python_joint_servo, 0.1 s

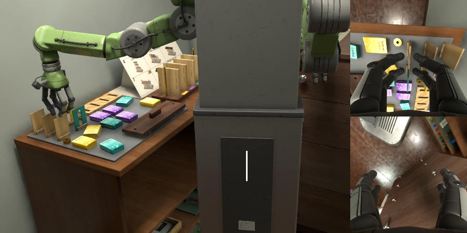R joints 0 -34 55 95 113 156 83, 368 -194 149, 0 0 -100, 87 50 0, 126, tips 18 -74 147, 18 74 147, -18 74 147, -18 -74 147. L joints 91 -5 64 39 139 122 -62, 75 653 115, 1 0 -100, 34 94 0, 17, tips 18 17 147, 18 -16 147, -18 -16 147, -18 16 147. Torso joints 768. Base. Camera -1168 -39 672, 89 20 -41, 19 -98 -7
right.servo_j([-0.005, -0.601, 0.961, 1.658, 1.974, 2.726, 1.452])
right.gripper.move(0.126)
right.move_thumb(0.018, -0.074, 0.147)
right.move_index(0.018, 0.074, 0.147)
right.move_middle(-0.018, 0.074, 0.147)
right.move_ring(-0.018, -0.074, 0.147)
left.servo_j([1.586, -0.089, 1.115, 0.685, 2.421, 2.121, -1.088])
left.gripper.move(0.017)
left.move_thumb(0.018, 0.017, 0.147)
left.move_index(0.018, -0.016, 0.147)
left.move_middle(-0.018, -0.016, 0.147)
left.move_ring(-0.018, 0.016, 0.147)
torso.move(0.768)
base.move(0.000, 0.000, 0.000)

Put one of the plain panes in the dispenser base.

right.servo_j([-0.004, -0.600, 0.960, 1.657, 1.974, 2.725, 1.452])
left.servo_j([1.591, -0.074, 1.123, 0.648, 2.425, 2.098, -1.104])
left.move_thumb(0.018, 0.016, 0.147)
left.move_middle(-0.018, -0.017, 0.147)
